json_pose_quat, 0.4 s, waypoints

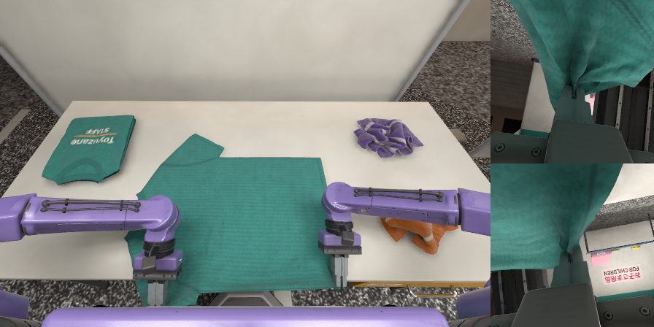R 200 -247 842, -84 1 -54, -2 -100 1, 5. L 138 199 890, -84 2 -54, -2 -100 0, 4. Base. Head 0 54. Camera 123 0 1474, 58 0 -81, 0 -100 0
{"right": {"position": [0.200, -0.247, 0.842], "rotation": [0.001, -0.878, 0.008, 0.479], "gripper": 0.005}, "left": {"position": [0.138, 0.199, 0.890], "rotation": [0.005, -0.878, 0.008, 0.479], "gripper": 0.004}, "base": [0.000, 0.000, 0.000], "head": [-0.001, 0.950]}

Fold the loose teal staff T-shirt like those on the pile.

{"right": {"position": [0.183, -0.246, 0.827], "gripper": 0.006}, "left": {"position": [0.100, 0.200, 0.846], "rotation": [0.005, -0.878, 0.008, 0.478], "gripper": 0.000}, "head": [-0.003, 0.950]}
